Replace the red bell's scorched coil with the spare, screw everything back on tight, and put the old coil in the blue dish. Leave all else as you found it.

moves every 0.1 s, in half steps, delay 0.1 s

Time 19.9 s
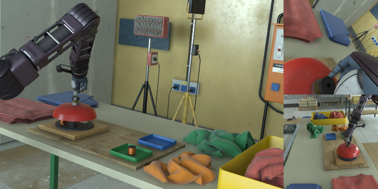C512 R437592638501600500499500600022t513515605i513563605m506536562r492534555l482533548e450509562

R497498501502556501500l501500501e497506510
R497500501500564500500l501500501e509520514
R497498501500586500500e512538529
R497500501500610500500e499550547
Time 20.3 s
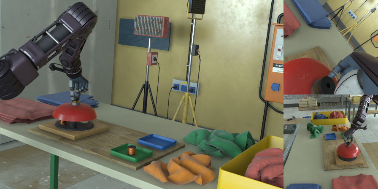C512 R438591638500600500535500594022t513515605i513563605m506536562r492534556l482533549e450510564

R497500501500622500500
R497500501500626500500e433518570
R496498500498624499500e407502571
R496498498499614497500e403500561
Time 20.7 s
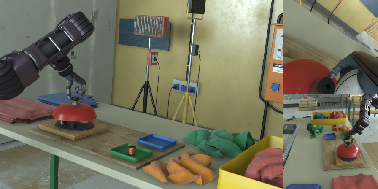C512 R438592638499600500592500538022t513515605i513563605m506536562r492534556l482533550e444517575

R496498500501570498500
Re473500513
R499500497500504500500
R499498497
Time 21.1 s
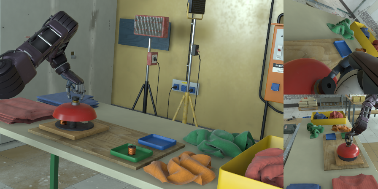C512 R437592639500600500599500486022t513515605i513563605m506536562r492534556l482533550e432518583

hold
Rt500505500i500495500
R498498499500498500500
R498498499500496500500t500505500i500495500
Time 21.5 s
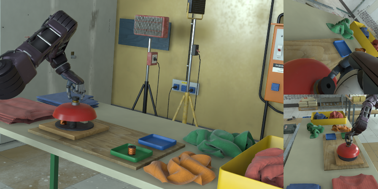C512 R437592638500600500599500486019t513517605i513561605m506536562r492534556l482533550e431517583

R498498499500492500500t500505500i500495500
R498498499500490500500t500501500i500498500e514502494
R498498499500484500500t500508498i501492498m500500499r500500499
R498500499500470500500t501514496i502485496m500500497r500500497l500500498
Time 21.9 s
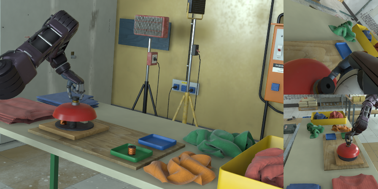C512 R437591638500600500600500492016t513519605i513559606m506536562r492534556l482533550e432517583

R498498499500434500500t501518494i503482494
R498498499500398500500t501517495m500500497l501500498e572488446
R498498499500380500500t501518495i503482495m500500497r500500498l501500498e603512431
R498498499500380500500r500500498
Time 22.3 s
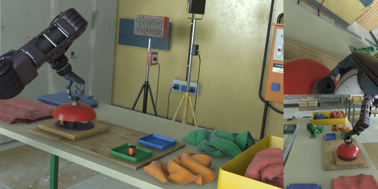C512 R438591638500600500590500544014t513521604i513558605m506536559r492533553l482533548e441515576

R498498499499378502500m500500497r500500498l500500498
R496498500499380502500e584544432
R498498499502392501500i502481494m500500497r500500498l500500498
R498498499502406501500
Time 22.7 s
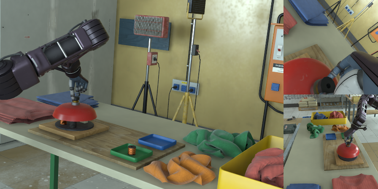C512 R437591638500600499526501597013t513521604i514558606m506536555r492533551l482533545e460521562

R498498499500412500500
R497498501500418500500m500501499r500501498l500501499e526550489
R498500499500418500500
R498500499501414498500
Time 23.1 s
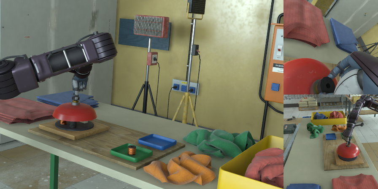C512 R438591638500600500465500594014t513521604i514558606m506537553r492534549l482533544e468531556

R498500499500402500500
R496498498500396500500e483560552
R496498498500406500500r500501499l500501499
R496498498501422498500e465518556
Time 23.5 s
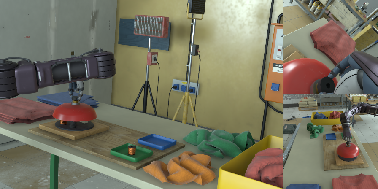C512 R438591638500600500414500551014t513521604i514558606m506537553r492534548l482534544e469545562

R496500498501432498500e459496555
R496500498500446500500e457472545
R498498499501470498500r499501499
R498498499
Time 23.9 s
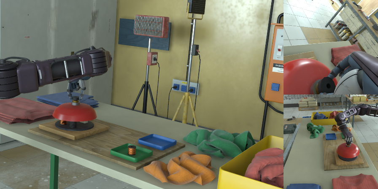C512 R437591638499600500400499509014t513521604i514558605m506537553r492535547l482535543e460544573

hold
hold
R498498499498506499500t501510498i501490498
R498498499498518499500t500501500i500499500
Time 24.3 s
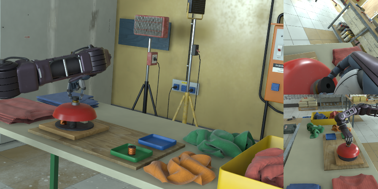C512 R437591638500600500400500509014t513521604i514558605m506537553r491536547l482535543e460544573

R498500499500552500500t500498500i500502500
R498500499501588498500t500496500i500504500e543462432
R498498499501606498500t501495500i500504500
R496496498502610501500e512418440
